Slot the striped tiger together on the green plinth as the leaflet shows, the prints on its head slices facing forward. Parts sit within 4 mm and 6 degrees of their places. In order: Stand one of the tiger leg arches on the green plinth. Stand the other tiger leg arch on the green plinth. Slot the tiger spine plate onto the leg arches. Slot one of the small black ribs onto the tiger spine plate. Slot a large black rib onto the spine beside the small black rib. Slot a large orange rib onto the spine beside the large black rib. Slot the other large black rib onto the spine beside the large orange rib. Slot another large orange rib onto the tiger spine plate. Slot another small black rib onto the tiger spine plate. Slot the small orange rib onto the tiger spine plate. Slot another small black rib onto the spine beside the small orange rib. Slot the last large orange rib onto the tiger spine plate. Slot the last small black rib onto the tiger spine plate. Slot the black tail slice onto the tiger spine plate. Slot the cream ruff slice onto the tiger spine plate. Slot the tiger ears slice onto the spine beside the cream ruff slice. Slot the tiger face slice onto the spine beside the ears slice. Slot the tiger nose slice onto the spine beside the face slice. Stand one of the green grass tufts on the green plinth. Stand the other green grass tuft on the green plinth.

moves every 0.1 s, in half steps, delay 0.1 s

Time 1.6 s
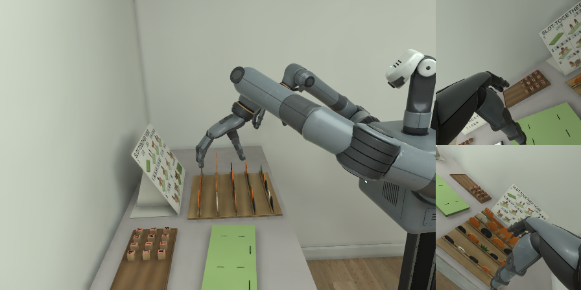C520 R548599579500600500401500488096t517487622i529606624m506607625r482607621e643602600 L499590470500600500599500512096t517513622i529394623m506393625r482393621e570560398

hold
R500496500 L500496500
R500486500e500486500 L500486500e500486500
R500474500e502472499 L500474500e500472500
R502462499e500462500 L502462499e500462500
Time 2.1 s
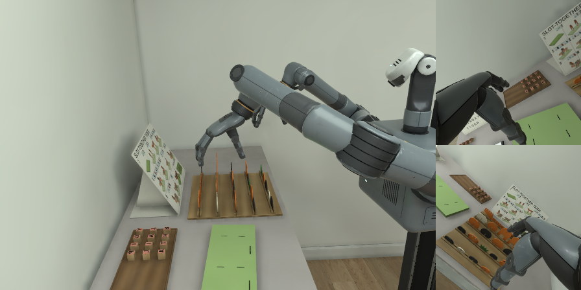C520 R548597579500600500401500488096t517487622i529606624m506607625r482607621e643601600 L499588470500600500599500512096t517513622i529394623m506393625r482393621e570559398

R502452499e496458501 L502452499e501458502
R499448498e494456502 L502448499e501456502
R499456498e498458501 L500454500e500458500
R500458500e500458500 L500456500e500458500
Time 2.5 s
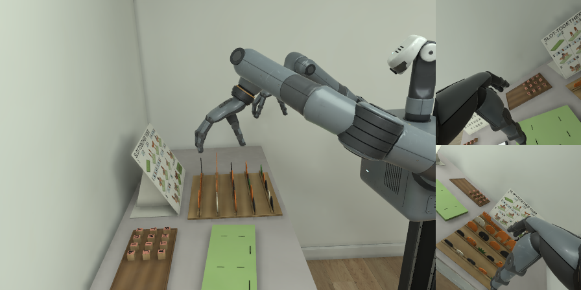C520 R548587579500600500401500488096t517487622i529606624m506607625r482607621e642592600 L499578470500600500599500512096t517513622i529394623m506393625r482393621e570550399

R500458500e500458500 L500458500e500458500
R500458500e500458500 L500458500e500458500
R502458499e502458499 L500460500e500458500
R500458500e502458499 L500460500e500458500
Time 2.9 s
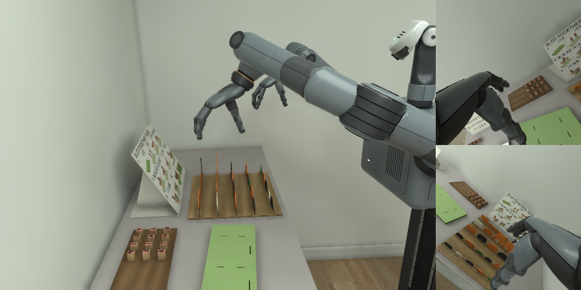C520 R548577579500600500401500488096t517487622i529606624m506607625r482607621e642583600 L499568470500600500599500512096t517513622i529394623m506393625r482393621e570541399

R500458500e500458500 L499458498e500458500
R500460500e500460500 L499460498e500460500
R500460500e500462500 L500460500e500460500
R500458500e500460500 L500458500e500458500
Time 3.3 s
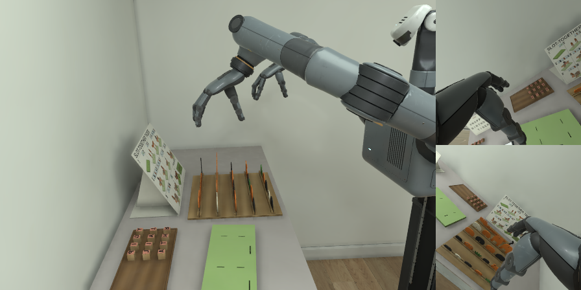C520 R548568579500600500401500488096t517487622i529606624m506607625r482607621e642574600 L499560470500600500599500512096t517513622i529394623m506393625r482393621e570532399

R500460500e502458499 L502460499e500458500
R502468499e506462498 L502466499e499462498
R502478499e508472498 L500478500e499470496
hold
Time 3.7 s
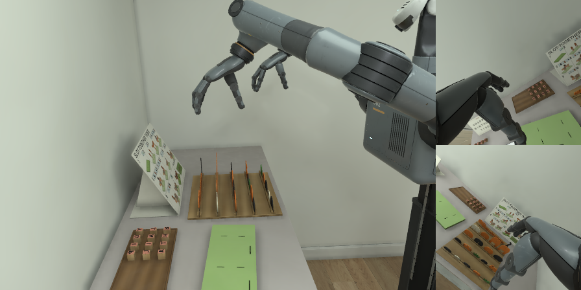C520 R548560579500600500401500488096t517487622i529606624m506607625r482607621e642565600 L499551470500600500599500512096t517513622i529394623m506393625r482393621e570523398

hold
hold
L500496500
hold
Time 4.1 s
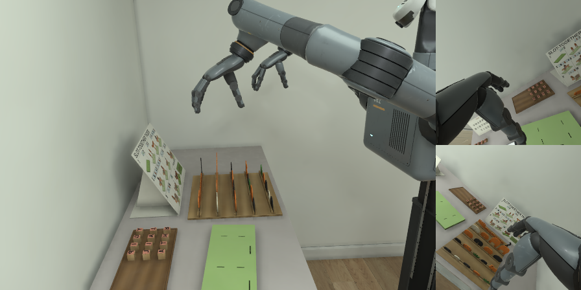C520 R548560579500600500401500488096t517487622i529606623m506607625r482607621e643563600 L499551470500600500599500512096t517513622i529394623m506393625r482393621e570521398

L502498499
Rr500499500
Rr502480501
Rr504449488
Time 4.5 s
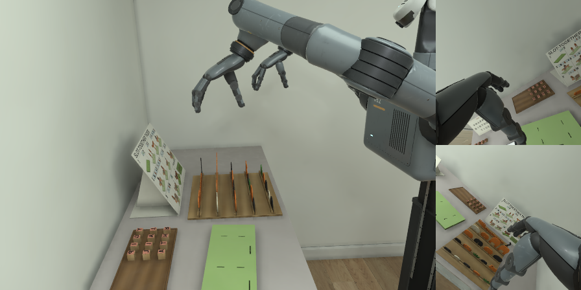C520 R548560579500600500401500488096t517487622i529606623m506607625r482605621e643563600 L499551470500600500599500512096t517513622i529394623m506393625r482393621e570521398

Rr505438458
Rr503459448
Rr500486462
hold
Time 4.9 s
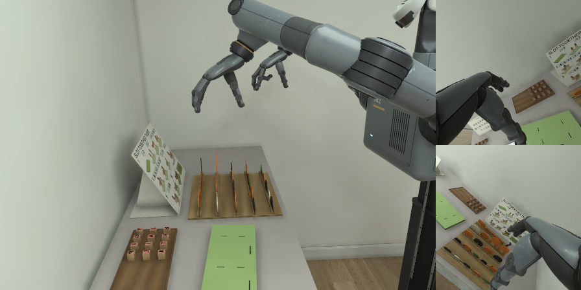C520 R548560579500600500401500488096t517487622i529606624m506607625r487540576e643563600 L499551470500600500599500512096t517513622i529394623m506393625r482393621e570521398

Rr500500495
hold
R496500506
R488500521497504505500e494514500
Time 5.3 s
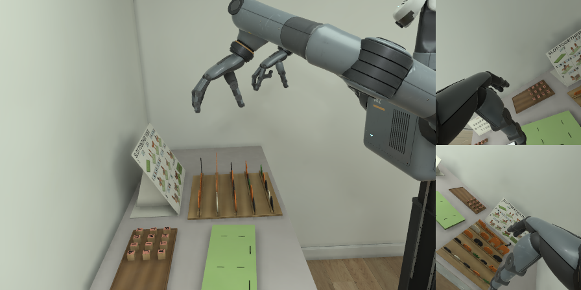C520 R548560579500600500401500488096t517487622i529606623m506607625r487540567e643563600 L499551470500600500599500512096t517513622i529394623m506393625r482393621e570521398

R478502543492508509500e489526499
R467510566489510512500e487536498
R456524584490512514500e478546497
R446540600490514516500e468562493
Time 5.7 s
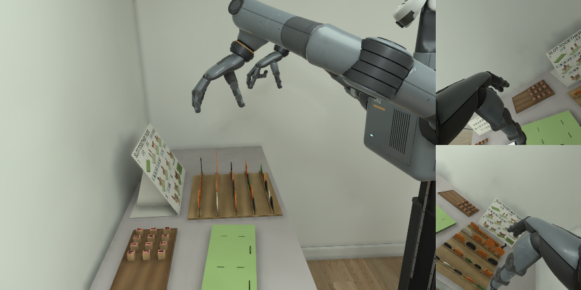C520 R542562590493600494400493494096t517487622i529606623m506607625r487540567e641568600 L499551470500600500599500512096t517513622i529394623m506393625r482393621e570521398

R439560604490516514500e461568490
R430584601491516511500e451568486
R422608591494514506500e439570482
R416626570496510501500e429570475
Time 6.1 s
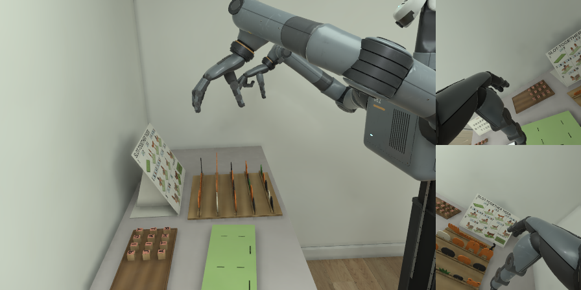C520 R528577611484598487401485506096t517487622i529606623m506607625r487540567e632581598 L499551470500600500599500512096t517513622i529394623m506393625r482393621e570521398

R408638547501506497500e423564471
R406640520506502494500e422554467
R408630496510498492500e423546464
R415614477512494492500e425536464
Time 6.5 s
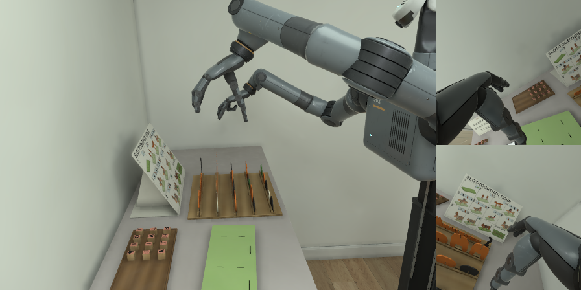C520 R508606619487598488401488508096t517487622i529606623m506607625r487540567e615594592 L499551471500600500599500512096t517513622i529394623m506393625r482393621e570521398

R424598468514490491500e432526465
R438576465515490493500e443520468
R452554469513490494500e458512474
R469534476510492497500e472506484
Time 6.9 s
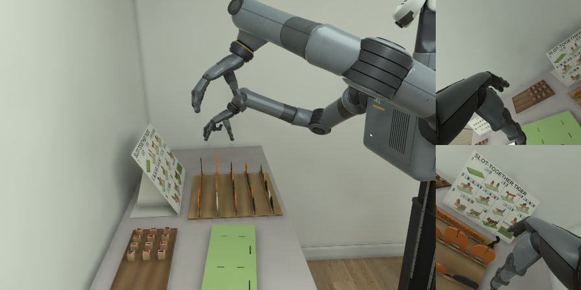C520 R493626613495600496400495500096t517487622i529606623m506607625r487540567e601600585 L499551470500600500599500512096t517513622i529394623m506393625r482393621e570521398

R486514488506498498500e487504492
R497504497
hold
hold
